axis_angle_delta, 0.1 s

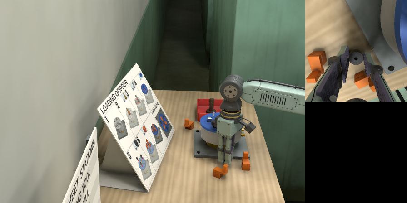R 541 398 894, 0 0 -100, -23 -97 0, 26. Base. Camera 289 1679 1656, 34 -85 -40, -93 -38 0

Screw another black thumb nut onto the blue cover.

position: 0.0 0.0 0.4; gripper: 1.7
base: 0.0 0.0 0.0
